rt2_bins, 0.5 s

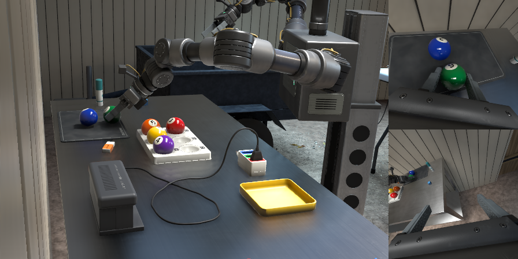R 413 -352 232, 71 34 -61, 30 -94 -17, 110. L 746 237 35, 71 -10 -70, -14 -99 0, 56. Base. Camera 530 1714 470, -3 -95 -31, -100 2 3

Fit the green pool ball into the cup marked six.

0 128 128 128 128 128 128 0 106 146 164 128 131 139 148 128 128 128
